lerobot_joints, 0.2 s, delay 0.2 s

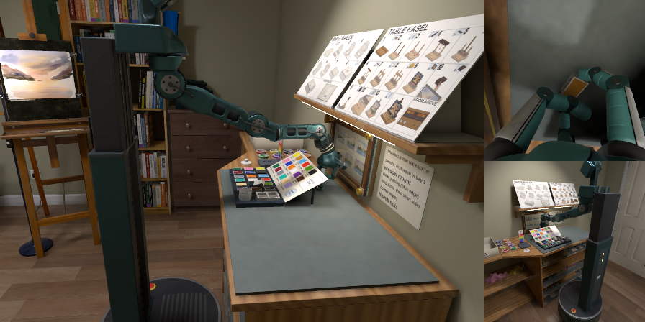R joints -7 58 31 -15 -54 -156, 707 58 849, -4 0 -100, -98 21 4, 48, tips 0 30 106, 29 17 153, -29 17 153. Torso joints 635. Base. Camera 196 -1091 1361, 12 94 -32, 99 -12 3
{"j1.pos": -7.2, "j2.pos": 58.4, "j3.pos": 31.0, "j4.pos": -14.8, "j5.pos": -54.1, "j6.pos": -155.7, "grip.pos": 32, "thumb_x.pos": 0.0, "thumb_y.pos": 29.7, "thumb_z.pos": 106.4, "index_x.pos": 28.6, "index_y.pos": 16.5, "index_z.pos": 152.6, "middle_x.pos": -29.3, "middle_y.pos": 16.9, "middle_z.pos": 153.1, "t1.pos": 634.7, "forward.pos": 0.0, "left.pos": 0.0, "turn_left.pos": 0.0}

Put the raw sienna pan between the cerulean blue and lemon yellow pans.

{"j1.pos": -7.2, "j2.pos": 58.5, "j3.pos": 30.7, "j4.pos": -14.8, "j5.pos": -53.9, "j6.pos": -155.7, "grip.pos": 20, "thumb_x.pos": 0.0, "thumb_y.pos": 29.9, "thumb_z.pos": 106.6, "index_x.pos": 19.2, "index_y.pos": 10.7, "index_z.pos": 151.3, "middle_x.pos": -18.9, "middle_y.pos": 11.1, "middle_z.pos": 150.5, "t1.pos": 634.7, "forward.pos": -0.1, "left.pos": 0.0, "turn_left.pos": 0.0}
